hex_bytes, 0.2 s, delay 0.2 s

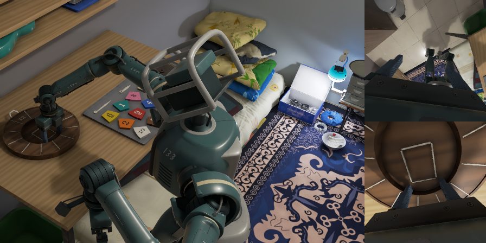R -439 1388 1480, -2 100 2, 54 0 84, 70. L -138 1025 749, 0 100 0, -21 0 98, 110. Base. Camera 1412, 4 65 76, 100 -6 0

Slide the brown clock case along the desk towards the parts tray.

68F7FC8028008008005BE800800800800800800000800800800
